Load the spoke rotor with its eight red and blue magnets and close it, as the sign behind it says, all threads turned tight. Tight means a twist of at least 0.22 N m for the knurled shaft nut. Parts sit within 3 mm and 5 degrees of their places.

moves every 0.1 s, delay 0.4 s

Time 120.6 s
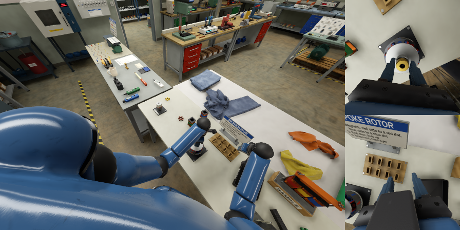C551 R617682321521591535585500448050e565654236 L544690339500600500510500400039e485648289

L500500500501498500500
L500500500500507500500
L500500499500516500500
L500500500500532500500
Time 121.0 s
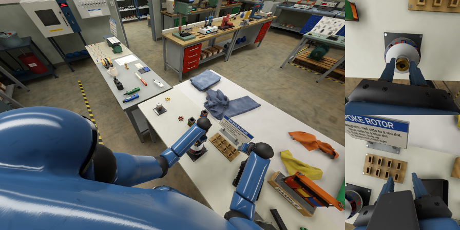C551 R617682321521591535585500448050e565654236 L544689339500600500549500413039e485648289

L500500500500548500500
L500500500500555500500
L500500500500557500500
L500500500500558500500
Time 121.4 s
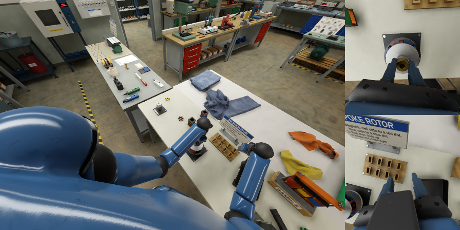C551 R617682321521591535585500448050e565654236 L544690339500600500524500403031e485648289

L500500500500557500500
L500500500500557500500
L500500500500558501500
L500500500500558501500
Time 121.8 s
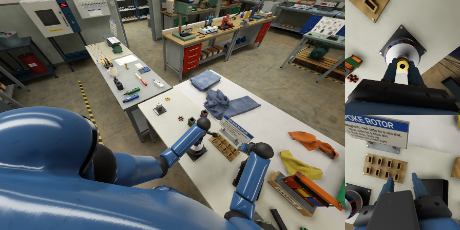C551 R617682321521591535585500448050e565654236 L544690339500600500434500425031e485648289

L500500500500557500500
L500500500500557500500
L500500500500557501500
L500500500500558500500
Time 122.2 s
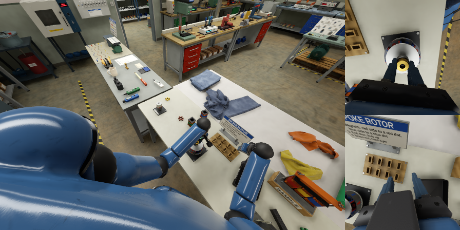C551 R617682321521591535585500448050e565654236 L545690339500600500400500503031e485648289

L500500500500558500500
L500500500500558501500
L500500500500557500500
L500500500500557500500
